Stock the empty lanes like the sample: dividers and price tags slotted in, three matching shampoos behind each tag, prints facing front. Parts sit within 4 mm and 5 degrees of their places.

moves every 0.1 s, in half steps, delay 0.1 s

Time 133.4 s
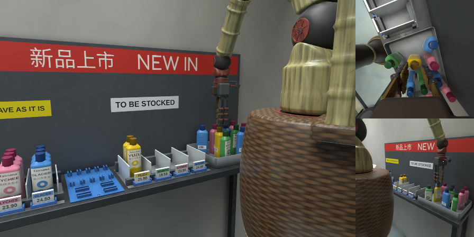C508 R550542530500600500475500597038e568394464

hold
hold
R500514496
R499532494500502500500
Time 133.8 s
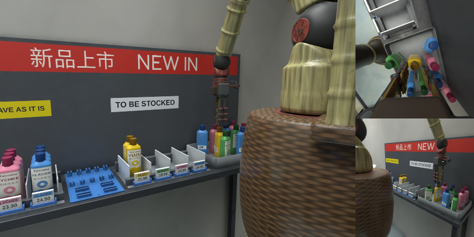C508 R550543530500600500475500597038e568394464

R499538494
R500528498
R500514496
hold
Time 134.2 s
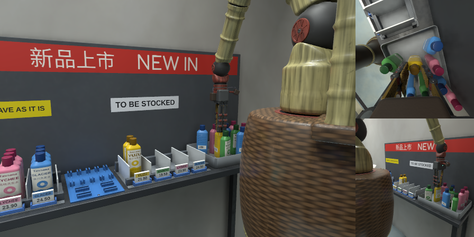C508 R549550530500600500476501597038e567398467

hold
hold
R502496498500500500481
hold
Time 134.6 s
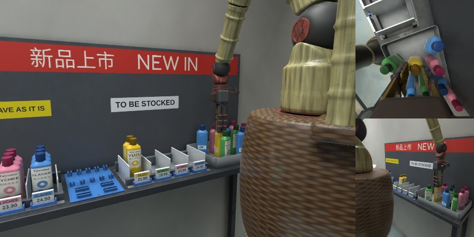C508 R549550530500600500476500597038e567398467

R500498498
hold
R500496496
hold
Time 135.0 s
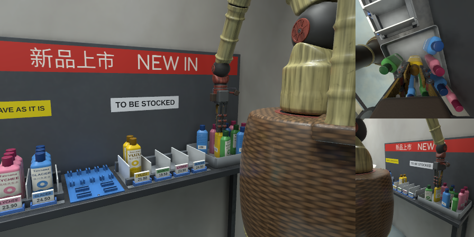C508 R549550530500600500476500597026e567398468

hold
R500496496500500502492
R500492498
R500470498502500500500
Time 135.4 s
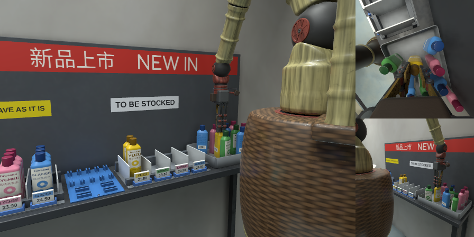C508 R549550530500600499476500597025e567398468

R500444498
R500414496500500500504
R500396496
R493388491500504500500
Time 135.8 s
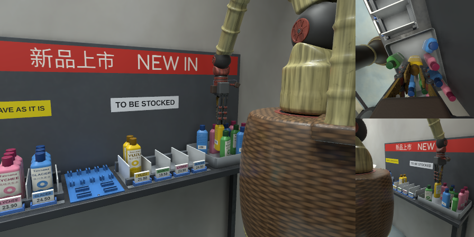C508 R549535530500600500476500597025e569389460

R480392482500510500500
R454414461500520500500
R431440441500528500500
R416468430500534500500
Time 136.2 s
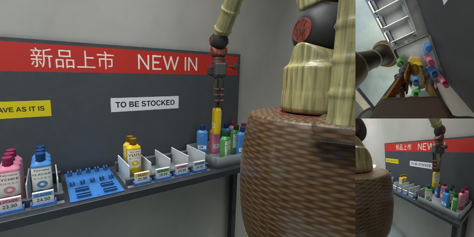C508 R543519524500600500486500599025e569381451

R411482427500538500500
R411492425498538502500
R413494425498538502500
R413496423500538502500
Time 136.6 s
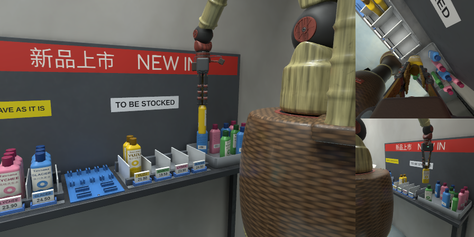C508 R522516507500600500516500599025e561377439

R413496423500538502500
R411496423500538502500
R411496423498538502500
R411498425498538502500
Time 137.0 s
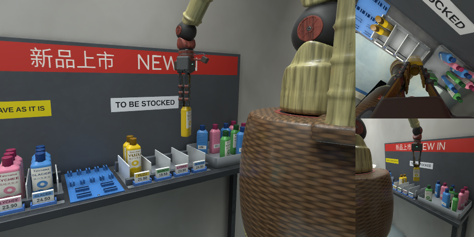C508 R506516494500600501539499592025e556376434

R411496425500540502500
R411498425500540502500
R411496425500538502500
R413498425498538502500
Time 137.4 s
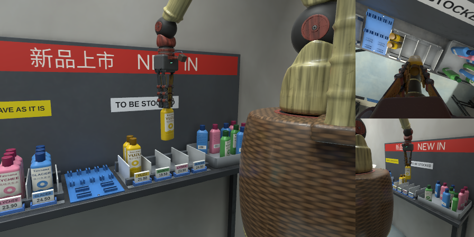C508 R485516476500600501566499575025e546377427

R413500427498538502500
R415508427500538502500
R418520434500536502500
R446548453500524502500
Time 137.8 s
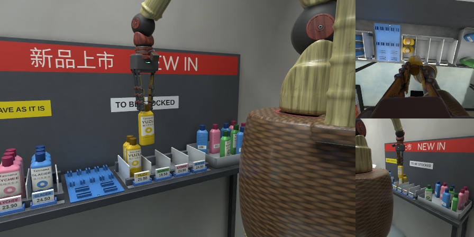C508 R468517463501600501582499557025e539379423

R474572477498512502500
R496578496
R502564502
R506548501
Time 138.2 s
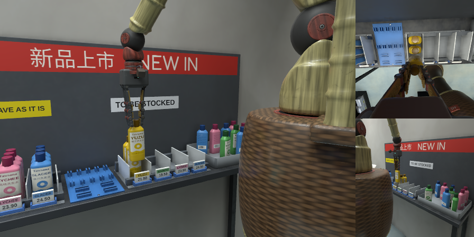C508 R463534458500600500587500550025e527388425

R504532498
R502514500
R502502500
hold
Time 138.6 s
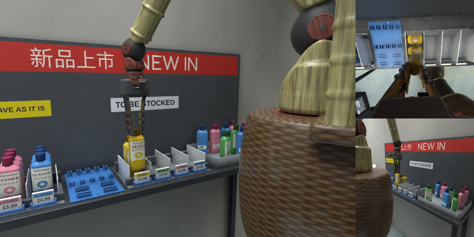C508 R462538458500600500587500550025e525390426

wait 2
R504496502
R506496503
R508496505
R506496503
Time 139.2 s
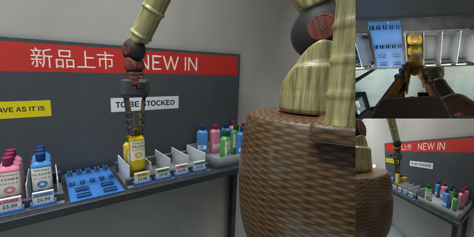C508 R463539458500600500587500550025e525391426

hold
hold
R502508502
R499522506
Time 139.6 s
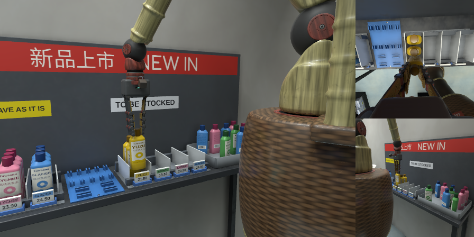C508 R463539459500600500587500550025e525391427

R501534506
R500534504
R504528500
R504520500
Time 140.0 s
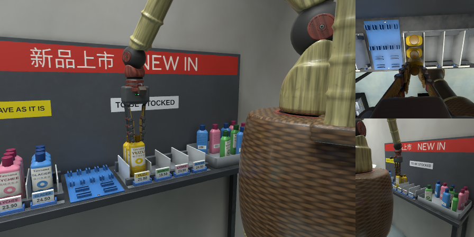C508 R463546460500600500587500550025e522395429

R504514500
R504510500
hold
hold
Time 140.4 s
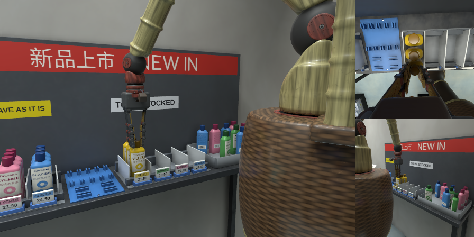C508 R463550460500600500587500550025e520398429

R502500500500502500513
hold
hold
hold
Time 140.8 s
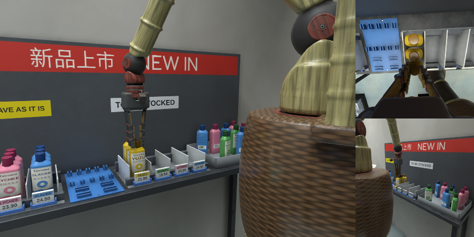C508 R462550460500600500587500549025e520398430

hold
hold
hold
hold
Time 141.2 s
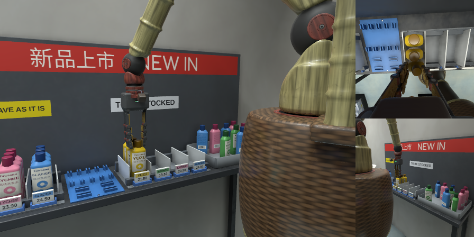C508 R462550460500600500587500549038e520398430

R504492500
R504472500
R508448503
R529434513502496502500
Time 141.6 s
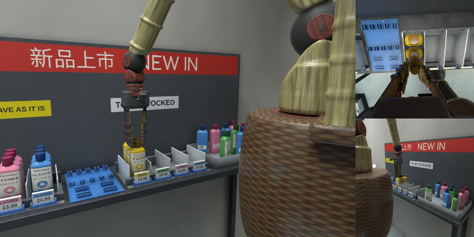C508 R463545460500600500587500549038e522395428

R554436527500492500500
R580456542500488500500
R595478553500484500500
R605494556500484498500
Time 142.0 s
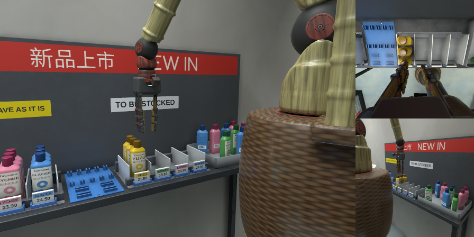C508 R475536466499600500583501555038e531388429

R603496556500484498500
R605498554500484498500
R605498554500484498500
R605498554500484498500
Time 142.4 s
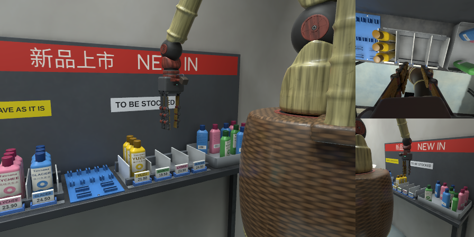C508 R499536479499600500575501566038e545383435

R605498554500484498500
R605498556502484498500
R607498555502484498500
R605498554500484498500
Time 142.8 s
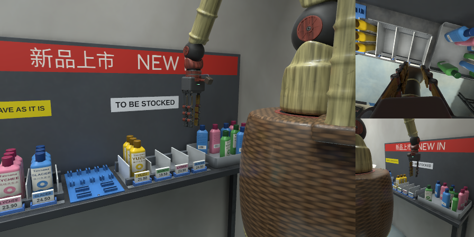C508 R518536489499600500568501573038e553382439

R605498554500484498500
R603500554502484498500
R601504552502484498500
R592508547502486498500
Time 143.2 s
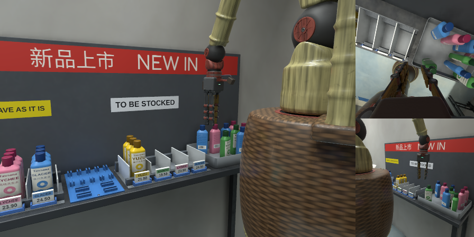C508 R542536502499600500558501581038e566382446

R577514540502488498500
R550522525
R523526510500496496500
R506518501
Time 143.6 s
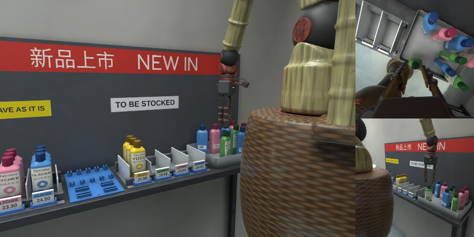C508 R553541509499600499554501584038e570385452

R500506500
R500498498502500500500
hold
hold
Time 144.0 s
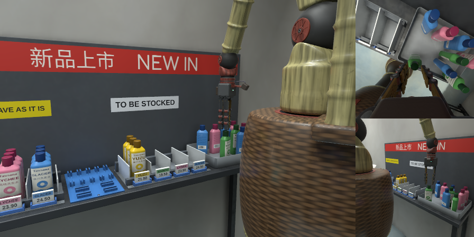C508 R553542509500600500553500585038e570386453

hold
hold
hold
hold
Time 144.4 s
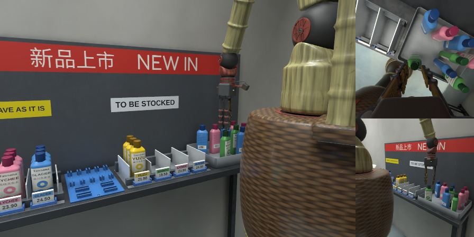C508 R553542509500600500553500585038e570386453

R499496494
hold
hold
hold
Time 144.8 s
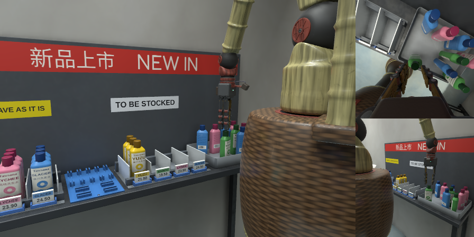C508 R553542508500600500553500585038e570386452

R500514496500502500500
R501532494500504500500
R501538492
R500530496
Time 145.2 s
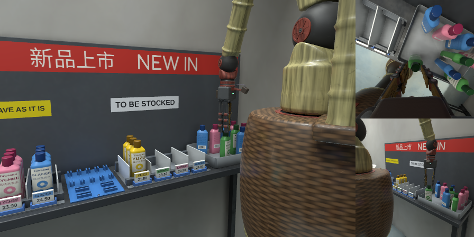C508 R553548508500600500555500584038e569390456

R500514496
hold
hold
hold
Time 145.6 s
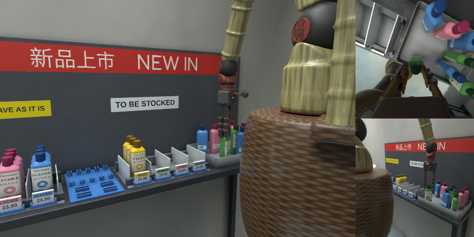C508 R553550508500600500555500584038e568391457

R500498498500500500481
hold
hold
hold
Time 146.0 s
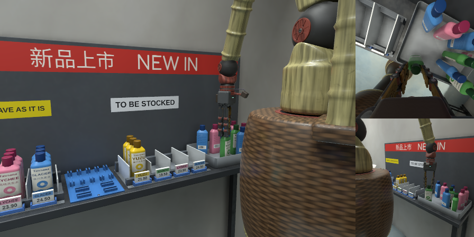C508 R553550508500600500555500584034e568391457

hold
hold
hold
hold
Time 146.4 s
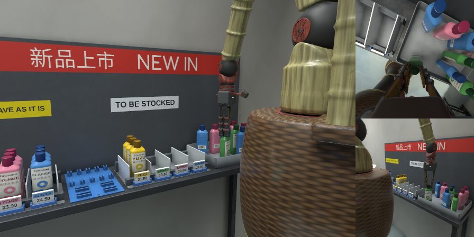C508 R553550508500600500555500584025e568391457

R500492496500500500492
R500472496
R496444498
R486416495502502500500
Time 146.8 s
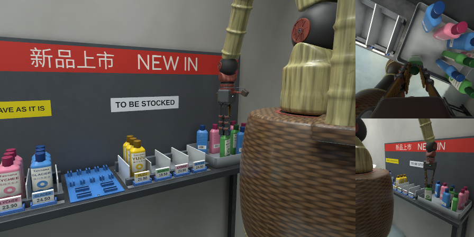C508 R553547508500600500555500584025e569390456

R473402489502506500500
R447404483500510500500
R426420479498512500504
R404446477500514500500
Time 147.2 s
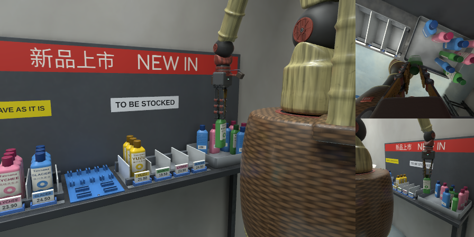C508 R543527505500600500560500580025e568378442

R392472473500516500500
R388488471500518502500
R389494467500518502500
R389496467500518502500
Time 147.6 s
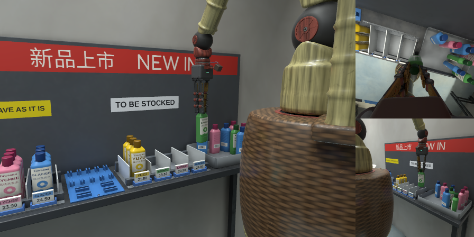C508 R520524499501600500569499572025e558378438

R389496467500518502500
R386496469500520502500
R386496469500520502500
R386500469500518502500
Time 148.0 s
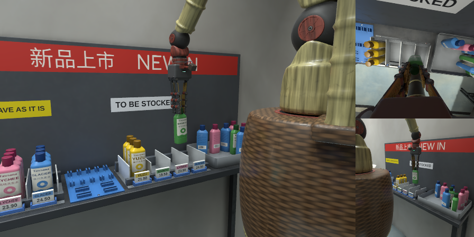C508 R496523493501600500579499562025e547381437

R390508469500518502500
R400520472500516502500
R416534478500514502500
R441546484500510504500
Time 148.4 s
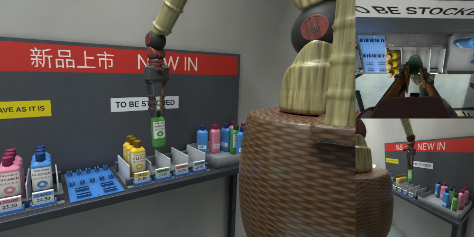C508 R475528488501600500585499553025e534388438

R467552491500506504500
R488544495
R500532498
R504516500
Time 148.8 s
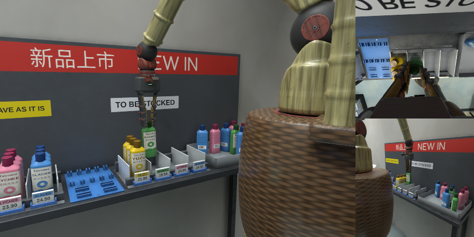C508 R470537486500600500586500550025e529394440

hold
hold
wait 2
R502496500
R504496502
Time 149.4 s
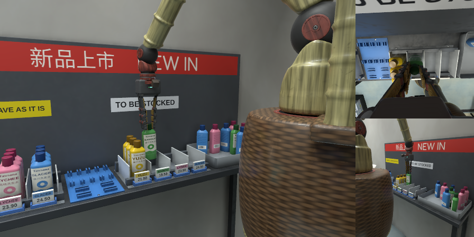C508 R470539486500600500586500550025e528394440

hold
hold
hold
R502508502
R500522504
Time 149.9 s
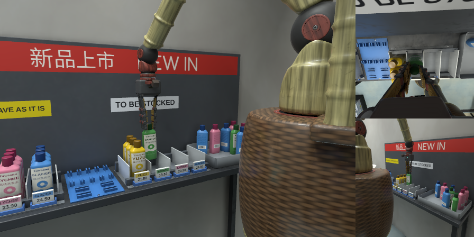C508 R470539487500600500586500550025e528395441

R500532504
R502534504502502500500
R504530502
R504522498500500500500
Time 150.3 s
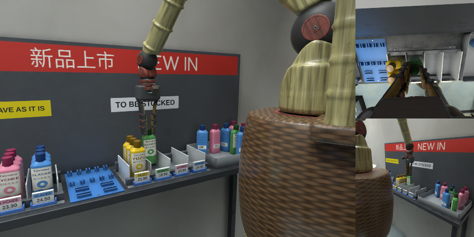C508 R470546488500600500587500549025e525400443

R502514498
R502508500
hold
hold
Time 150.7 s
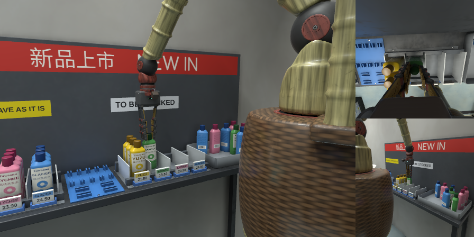C508 R470550488500600500587500550025e524401444

R502496500
hold
hold
hold
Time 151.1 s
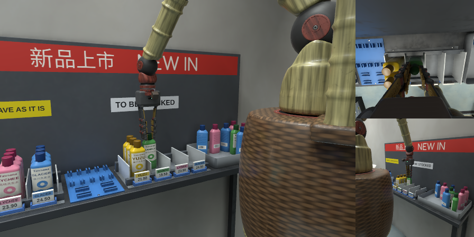C508 R470550488500600500587500550025e524401444

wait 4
R502496500500500500513
hold
hold
hold
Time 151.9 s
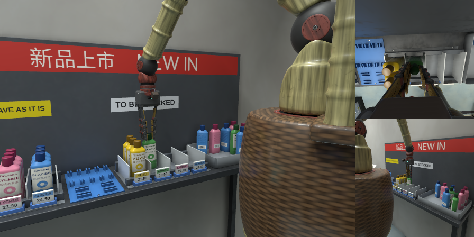C508 R470550488500600500587500550025e524401444

hold
hold
hold
R504498498
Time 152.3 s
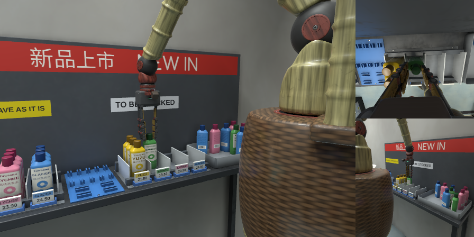C508 R470550488500600500587500550038e524401444

R504492498
R506474501
R514452503500504500500
R541440514500512500500
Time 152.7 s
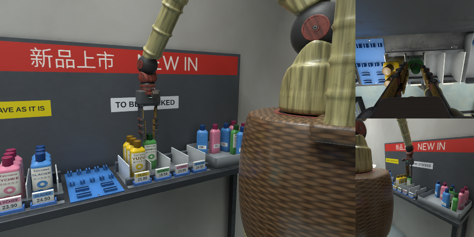C508 R470547488500600500587500550038e526398443

R570442523500520500500
R591456531500526500500
R603474536500532500500
R607490538500534500500
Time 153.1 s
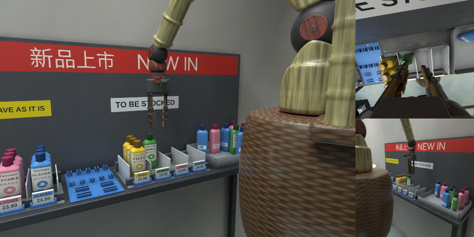C508 R485537493500600500593500536038e538390443

R609496539500532500500
R609498537500532498500
R609498535500532498500
R607498535500532498500
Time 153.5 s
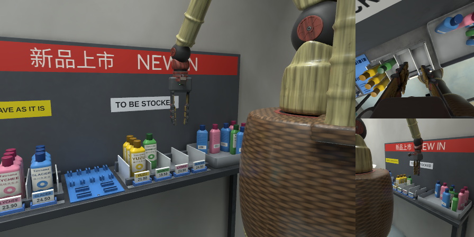C508 R507536501499600500599501512038e550387447

R607498537500532498500
R607496537500532498500
R609498537500534498500
R609498535500534498500
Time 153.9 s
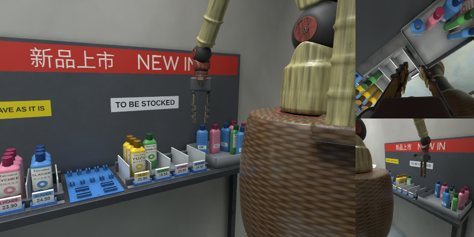C508 R530536509499600500599501489038e561385450

R607498535500532498500
R605496534500532498500
R607496536502532498500
R607498536502532498500
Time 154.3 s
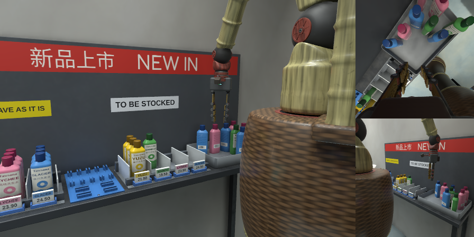C508 R552536517499600500594501465038e572385454

R607498535500532498500
R607498535500534496500
R607498536500534496500
R605498536500532498500
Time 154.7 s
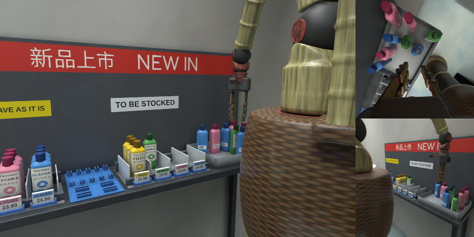C508 R572536524499600500584501446038e580387457

R603502534500530498500
R591508531502528498500
R574514525502524498500
R545520514500514498500
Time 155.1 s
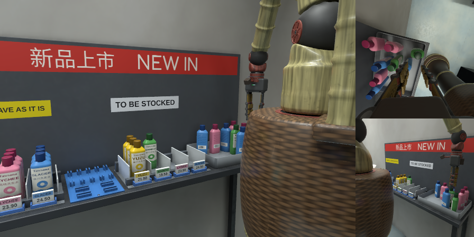C508 R595538533499600500569501427038e592391463

R520524504500506498500
R504516498
hold
R500498498
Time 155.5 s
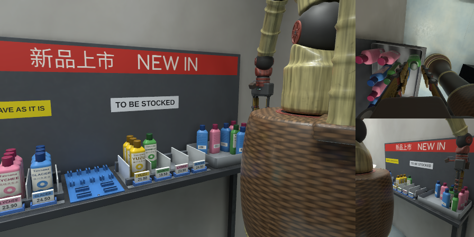C508 R599542534499600500565500424038e594393466

hold
hold
hold
hold
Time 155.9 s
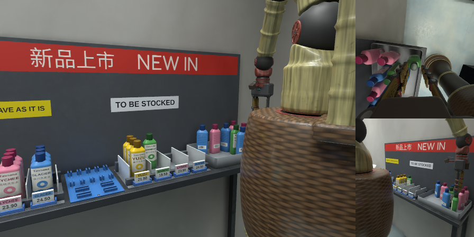C508 R599542534500600500565500424038e594394466

hold
R499494494
hold
R499496494
hold
